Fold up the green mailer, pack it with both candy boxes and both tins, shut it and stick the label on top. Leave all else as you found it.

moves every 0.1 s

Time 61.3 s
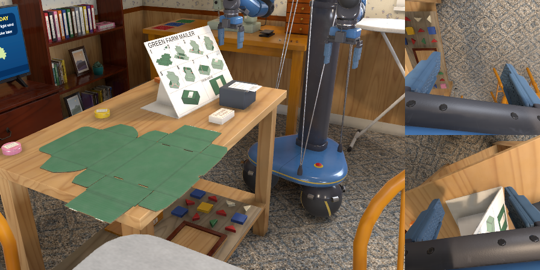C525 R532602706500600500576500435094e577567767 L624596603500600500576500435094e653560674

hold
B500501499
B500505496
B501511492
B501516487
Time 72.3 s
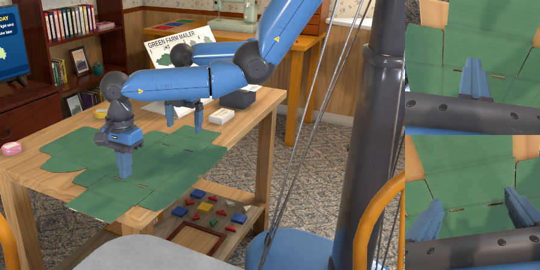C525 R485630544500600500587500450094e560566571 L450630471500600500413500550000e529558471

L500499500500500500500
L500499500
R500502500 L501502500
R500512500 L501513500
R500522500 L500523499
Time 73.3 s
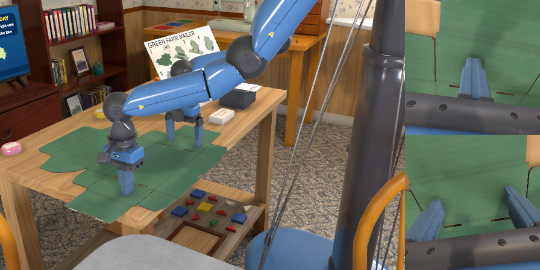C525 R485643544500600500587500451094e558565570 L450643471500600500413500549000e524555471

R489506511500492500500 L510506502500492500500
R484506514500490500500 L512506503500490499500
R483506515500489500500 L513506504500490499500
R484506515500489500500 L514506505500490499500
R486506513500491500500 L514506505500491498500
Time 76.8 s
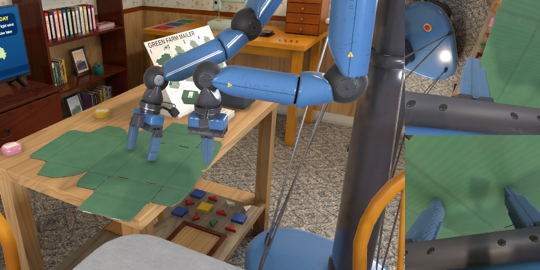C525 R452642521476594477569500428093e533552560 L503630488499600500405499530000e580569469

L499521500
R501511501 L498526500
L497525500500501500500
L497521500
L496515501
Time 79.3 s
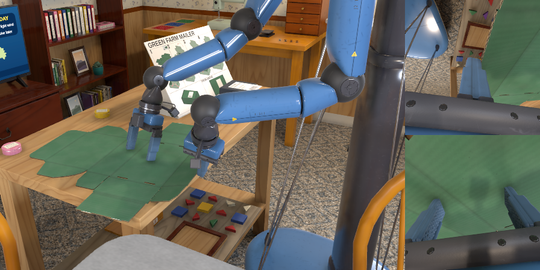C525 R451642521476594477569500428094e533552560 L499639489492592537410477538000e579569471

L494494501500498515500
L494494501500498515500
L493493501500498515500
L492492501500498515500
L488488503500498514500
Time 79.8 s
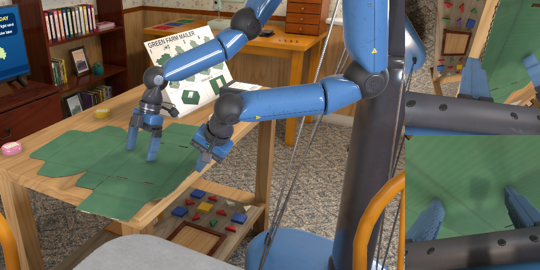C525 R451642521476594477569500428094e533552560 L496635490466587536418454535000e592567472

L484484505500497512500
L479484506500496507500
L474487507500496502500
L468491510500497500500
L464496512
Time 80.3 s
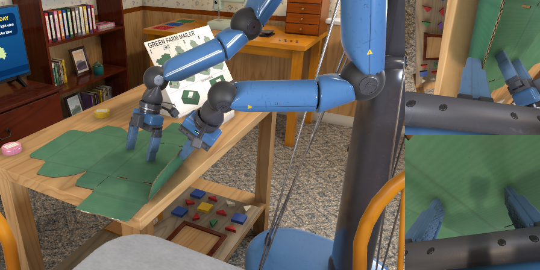C525 R451642521476594477569500427094e532552560 L484628494456584533421447530000e590568470

L464503513
L466510512
L472514510
L479515507
L488510503
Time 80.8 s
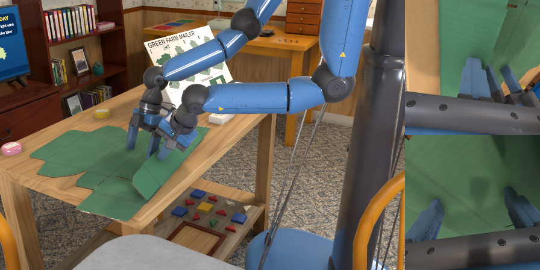C525 R451642521476594477569500427094e533552560 L470632500457584533421447530000e574569471

L497503500
L509492494
L520485488499499498500
L527489476495497493500
L529497465492496488540
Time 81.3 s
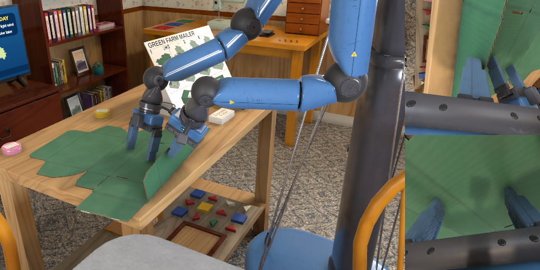C525 R451642521476594477569500427094e532552560 L480627492461588528417454530000e580569470

L527504456491496487540
L524509449490497488540
L520510447489499489540
L517510448490500490540
L513509455492500491540
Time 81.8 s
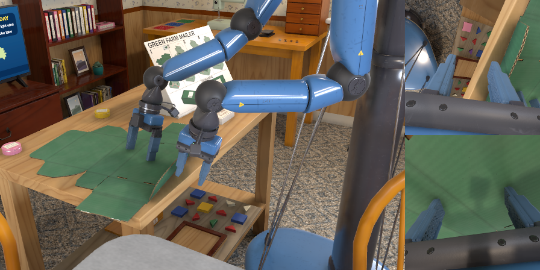C525 R451642521476594477569500427094e533552560 L492631466479597511409476534058e582569472

L510507465493500493540
L505504480495500496529
L501502493498500498500
hold
L499501500
hold
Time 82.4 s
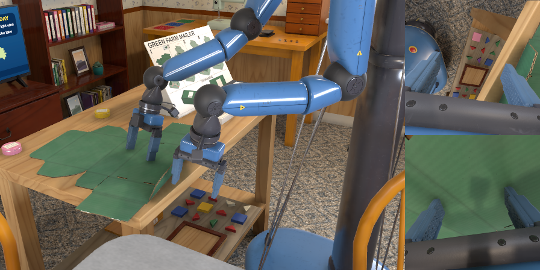C525 R451642521476594477569500427094e533552560 L494632459484598506408483535094e581569473

hold
L498501499
L497502499
hold
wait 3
R503510500e502504500 L498500500e500503500
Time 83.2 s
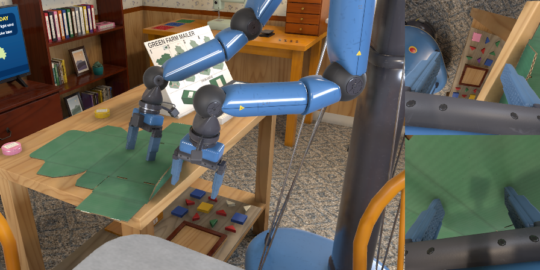C525 R451642521476594477569500427094e533552560 L494633458484598506408483535094e580569473

Re504510501 Le501507500
Re506515502 Le501511500
Re507518502 Le501513500
Re507521502 Le500516500
Re507523502 Le500518500
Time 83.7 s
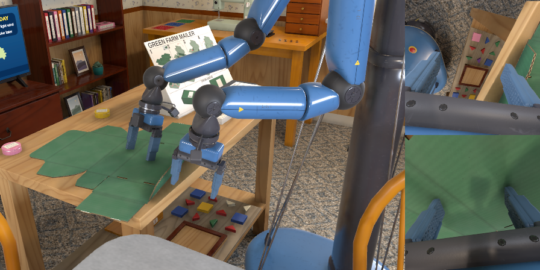C525 R451642521476594477569500427094e536561561 L494633458484598506408483535094e581575473

Re507524502 Le499519500
Re506524502 Le499520500
Re506524502 Le498520500
Re505523502 Le497520500
Re504521501 Le497519499
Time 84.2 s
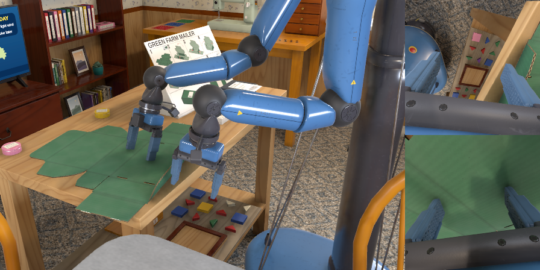C525 R451642521476594477569500428094e539574562 L494633458484598506408483535094e580586473

Re503519501 Le497517499
Re503516501 Le497515499
Re502513501 L499501500e497512499
R502511500e502510501 L499502500e498509500
Re502507501 Le499506500
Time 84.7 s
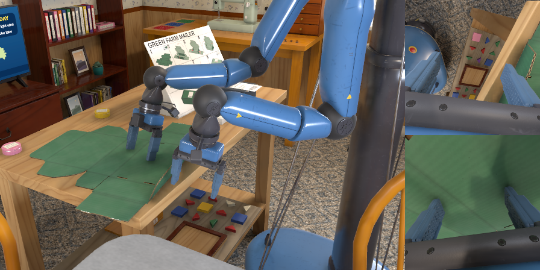C525 R451642521476594477569500428094e540582563 L494633459484598506408483535094e578594472

hold
hold
L497503499
L490512499
L481519498500501500500
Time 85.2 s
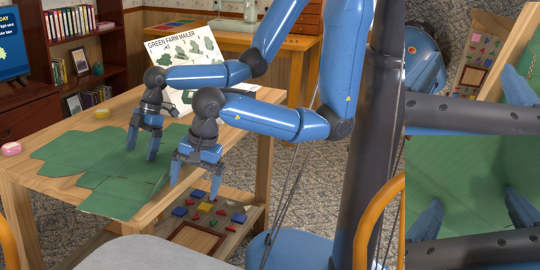C525 R451642522476594477569500428094e540582563 L492635458484598506408483535094e577594472

L473515499
L467507501
L466500507
L469496513
L474495520
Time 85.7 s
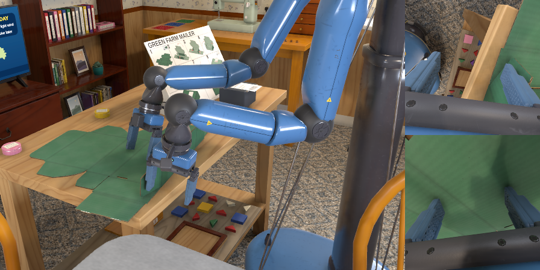C525 R451642521476594477569500428094e540583563 L476638461484599506408483536094e563594469

L480496526
L488497531
L495498533
L502499532500500498500
L508501530499500496460
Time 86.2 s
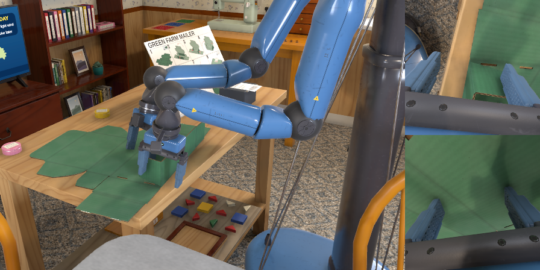C525 R451642521476594477569500428094e540583563 L472636477485599506408484536094e558593471

L510501527498500494460
L510502523497500493460
L505502513498500495460
L501501504500501498460
L499501500501501499460
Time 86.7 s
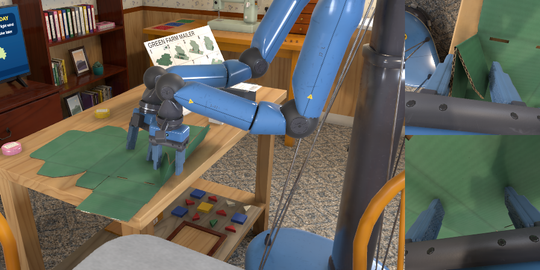C525 R451642521476594477569500428094e540583563 L476636487493600502407493536050e557593474

L498501499500500499490
L498501499500500500490
L498501499500500500490
L499501499500500500491
L498501500500500500491
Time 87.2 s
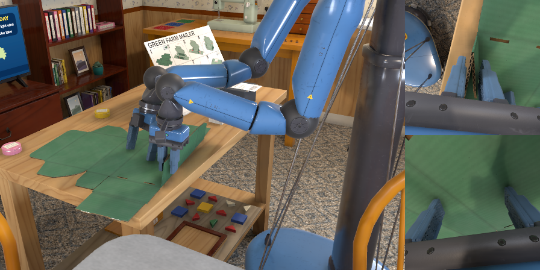C525 R451642521476594477569500428094e540583563 L476636487493600502407493536023e557593474

L498501500500500499490
L498501500500500499476
hold
hold
hold
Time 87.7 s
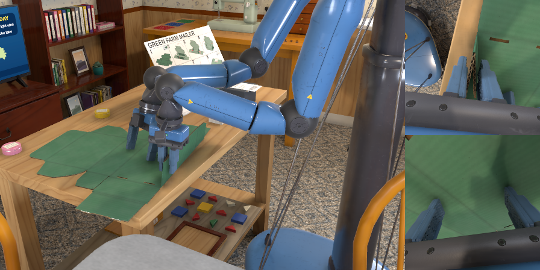C525 R451642521476594477569500428094e540583563 L476636487493600502407493536019e556593474

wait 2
L500501499500501499540
L500501499500501499540
L500501499500501499540
L500501499500501499540
L500501499500501499540
L500501499500501498540
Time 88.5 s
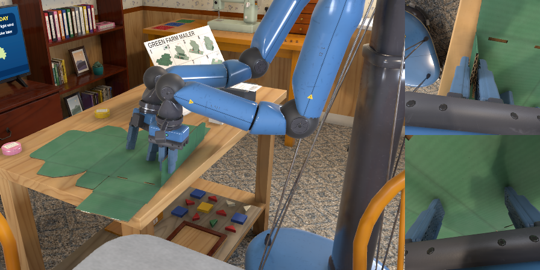C525 R451642521476594477569500428094e540583563 L475636487492600503407492536015e557593474

L500501499500501498540
L499501500500500499528
hold
hold
hold
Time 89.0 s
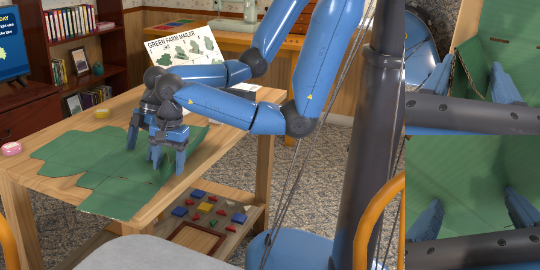C525 R451642521476594477569500428094e540583563 L476636487493600502407493536058e556593474

hold
L499499499
L498487499500500501500
L497474498501500502500
L496464497501500504500
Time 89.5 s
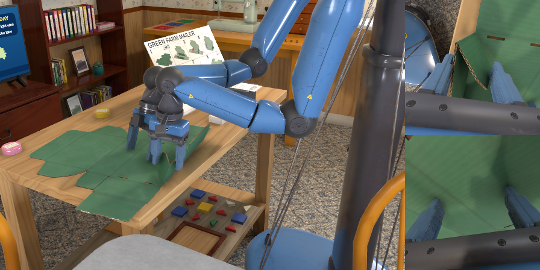C525 R451642521476594477569500428094e540583563 L476632487492600503407492536058e556593474

L493462495501500505460
L479473488501500503460
L464487481500500500460
L456497478499500496500
L454502478498501494465
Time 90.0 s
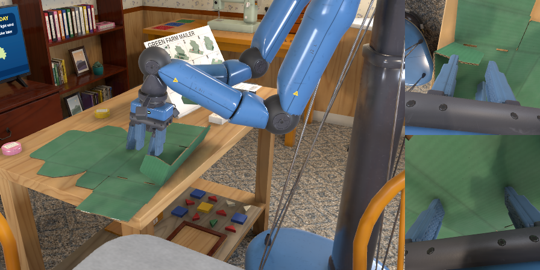C525 R451642521476594477569500428094e540583563 L462617479489599504407488536036e542589473

L454506481498501495500
L453510486499501497500
L453515491500501499500
L453519495500502501500
L453521497500502502500
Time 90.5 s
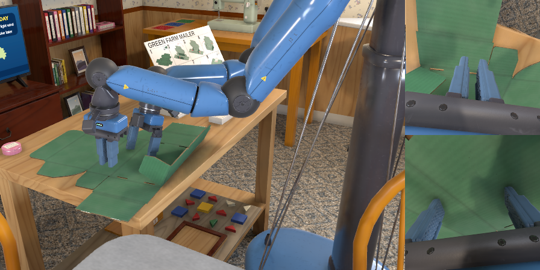C525 R451642521476594477569500428094e540583563 L437623472495600503408494538016e519577471

L454521498501502502500
L461518499501502502500
L471514500
L484509501
hold
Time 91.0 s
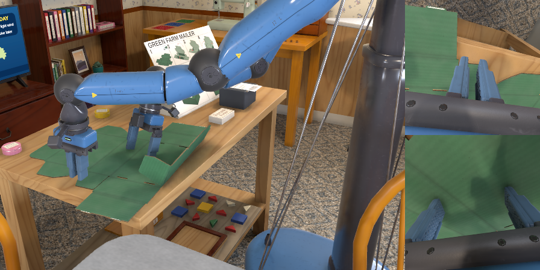C525 R451642521476594477569500428094e540583563 L420631471493600504409492541016e503561470

hold
hold
hold
hold
R502510500 L498501500
Re502506501 Le501506500
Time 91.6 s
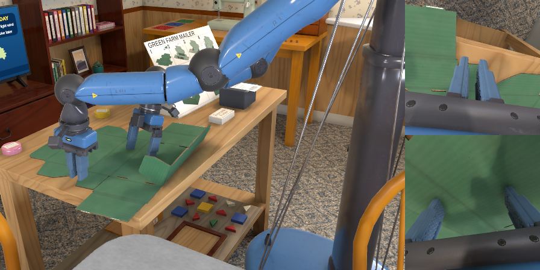C525 R451642521476594477569500428094e540583563 L420631471492600504409491541016e503562470

Re502511501 Le502512500
R502511500
Re502507501 L499501499e501507500
hold
L499502500
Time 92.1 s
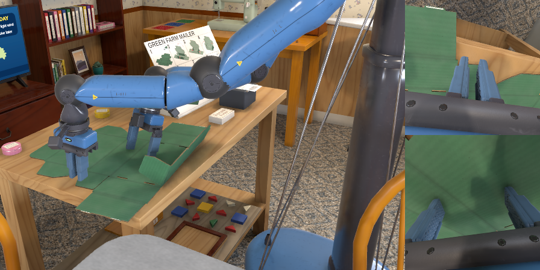C525 R451642521476594477569500428094e540586563 L420631471492600504409491541016e504566470

hold
hold
hold
R502512500 L498516501499500499500
R502514501 L498530502499500497500
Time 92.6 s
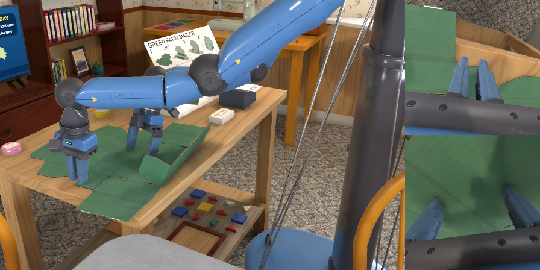C525 R451642521476594477569500428094e540586563 L420635472493600503409493541016e503565470

L499530502
L499523502499500499500
L500514504
L500506506
L500502506
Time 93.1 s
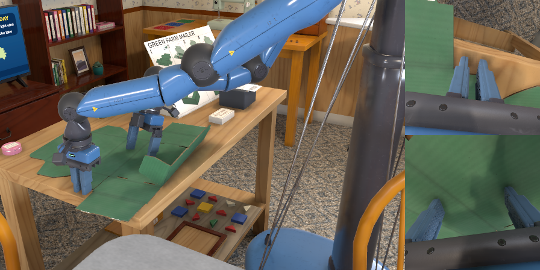C525 R451642521476594477569500428094e540586563 L420643473495600502409495541016e498559472

L500501505
R501514500 L500501505501501501500
L500501505503501503500
L500500505505500507500
L500500505506500510500
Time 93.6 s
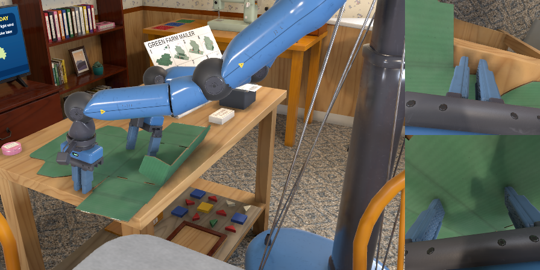C525 R451642521476594478569500428094e540586563 L421642474486599505410485540015e505567471

L500500505507501512500
L500500505508501512500
L500499506511498506500
L501498506513496498500
L501497507514496494500
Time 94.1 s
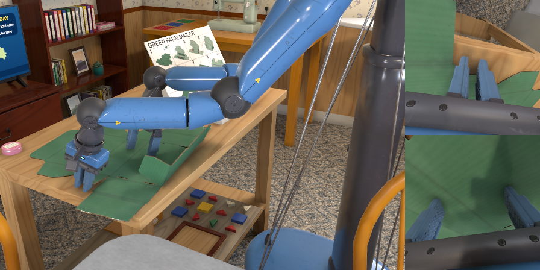C525 R451642521476594477569500428094e540586563 L421640474474594520410469532016e515577468

L501496508514496493500
L502493510515497492500
L503489514516499493500
L505485519513501495500
L506483523508503497500
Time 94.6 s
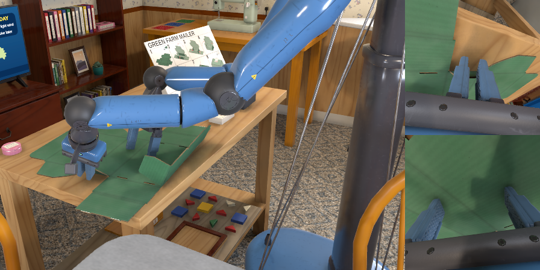C525 R451642522476594477569500427094e540586563 L422634479482590541407471522016e511574464

L507487526500504496500
L508493528494504495500
L509498530494503495500
L509501530496502496500
L509506529498501498500
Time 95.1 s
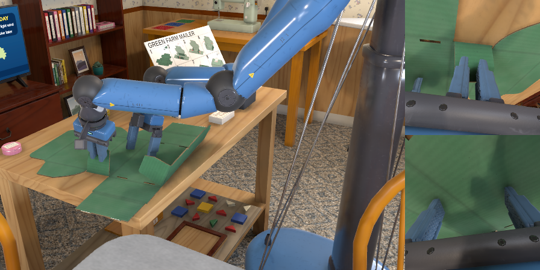C525 R451642522476594477569500427094e540586563 L428629496491593536407480530016e512575472

L509512527
L508517523
L506520519
L503521513
L501519509
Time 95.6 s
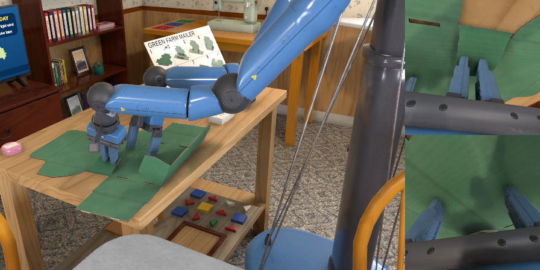C525 R451642522476594477569500427094e540586563 L433638506491593536407480530016e516578477

L500513504
hold
hold
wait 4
R504499501502493499500 L496489495495501499500
R506484501504487499500 L494475489490500499540
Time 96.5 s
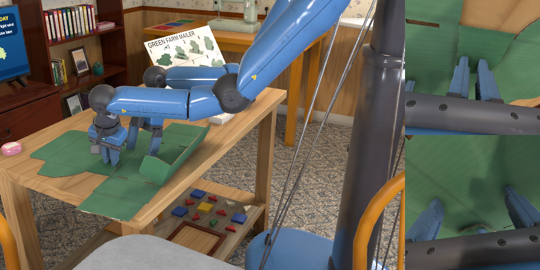C525 R452641522478595478572500430094e540586563 L433638506492594533407481531016e516578477

R504467501506484500500 L492464484488497499540
R507457501506483500500 L495461482488492499540
R511455502506482500500 L497464482491487499540
R515459502506483500500 L499472485494484499540
R528471503504488500500 L503483490497482498540
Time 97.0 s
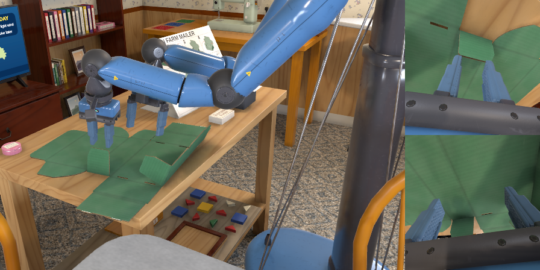C525 R457620522484597482590507456094e538585561 L430619497490599514402488516041e514576479

R542484504502494501500 L507492497500481498539
R551494504501498502500 L510497501501481498500
R554499505500500503500 L512498502502482498500
R555501505499500503500 L513499502502482499500
R554501504500501502500 L513500502502481498500
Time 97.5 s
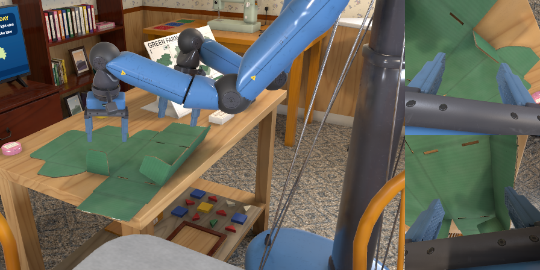C525 R483616525480596482592512462094e559594567 L435617497489599512402491480080e518579479

R553501504500501502500 L512500502502481498500
R553501504499501502500 L511500502502482498500
R553502505499501502500 L511500503502482498500
R551506506500500502500 L512499503502482498500
R543521509502500501500 L512499502502482498500
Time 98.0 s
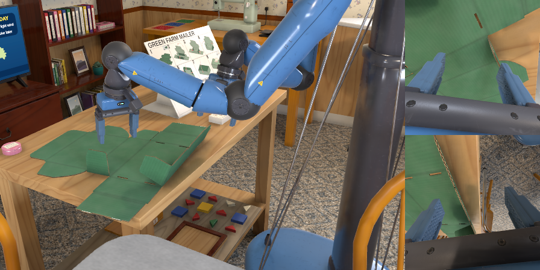C525 R512617528475595482590516460094e584598580 L442617498488599512415496447080e524583479

R531534511503500499500 L511500502502481499500
R519536511503500499500 L512504505502481499500
R511530509503500499500 L512508509502482499500
R505518505 L512513514502482500500
L512516517501481501500
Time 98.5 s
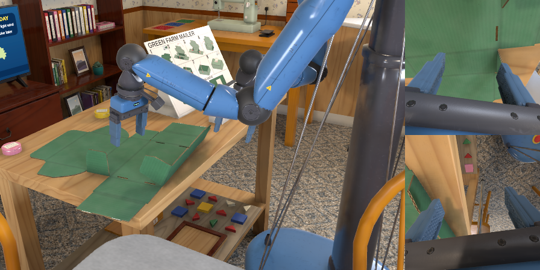C525 R522633533476596487591517461094e596596590 L448620502485598511440500420080e531587480

L513517518501481501500
R500499500 L513520518501482501500
L509529513501487501500
L505537507501493501500
L502535502
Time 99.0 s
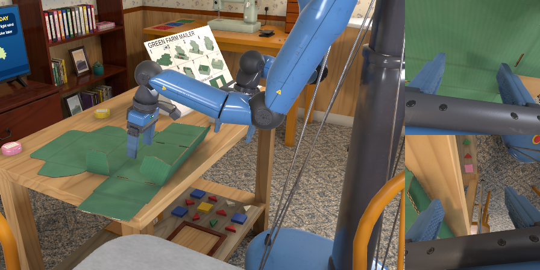C525 R522633533476596487591517461094e596596590 L454634510481598508463500407080e540591482

L500528500
L500521500
L500516500
L500512500
hold
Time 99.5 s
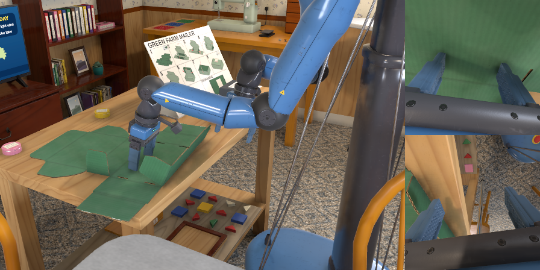C525 R523632533476596487590517461094e596596590 L454642510480598508464500407080e540591481

hold
hold
hold
R497500500
R496500500
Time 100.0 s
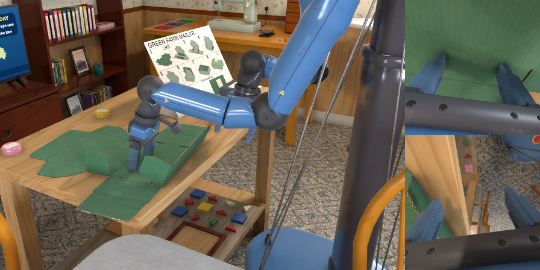C525 R522633533476596487590517461094e596596589 L454642510480598508464500407080e540591481

R496501500
hold
hold
R494511507 L500513500
R488520514 L499513500
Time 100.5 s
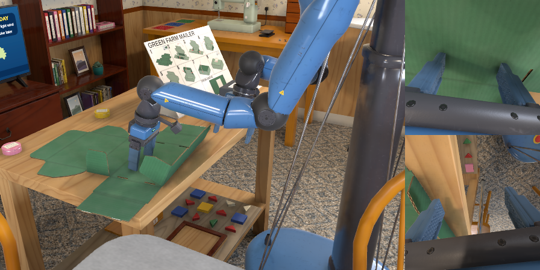C525 R521634534476596487590517461094e596596589 L454642510480598508464500407080e540591481

R481516519
R475506520
R469499516
R467496510
R465495501
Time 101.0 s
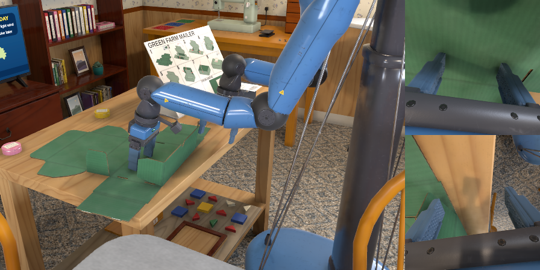C525 R510638542476596487591517461094e592597583 L454642510480598508464500407080e540591482

R466496493
R469497485
R473498479
R479499474500500498500
R484500472499499496460
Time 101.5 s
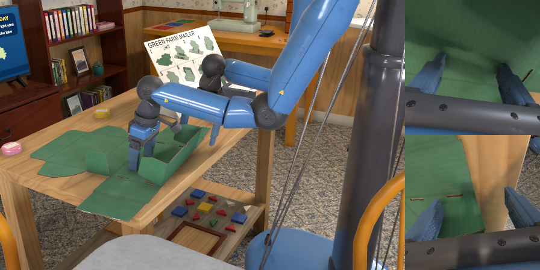C525 R494636533477597487591516461094e576598575 L454642510481598508464500407080e540591482

R487500473497498494460
R490501476497498493460
R494501486498499495500
R497501495499499498460
R498501500500500499460 L499513500500500500500
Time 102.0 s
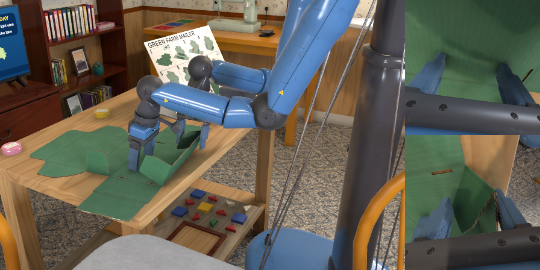C525 R490635523486598483593507463057e566596570 L454642510481598508464500407080e540591482

R498502501500500500460
R498502501500500500490
R498502501500500499490
R498501500500500499490
R498501500500500500491
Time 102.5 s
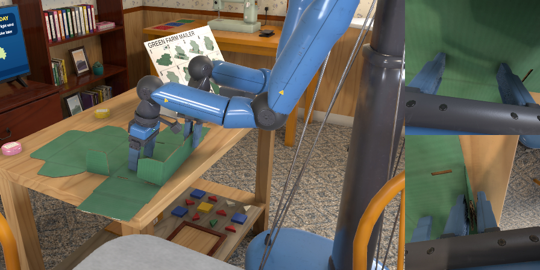C525 R490636523486598483593507463021e566596570 L454642510481598508464500407080e540591482

R497501500500500500490
R497502500500500499491
R500502500499500499493
R500502500499500499540
R500502500500499499540
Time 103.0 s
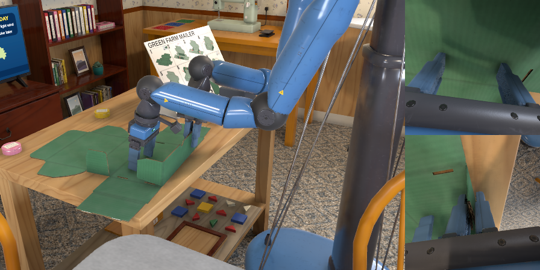C525 R490635524485597483592508462013e567596570 L454642510481598508464500407080e540591482

R500502500500499498540
R500502500500499498540
R499501500500499499539
hold
hold
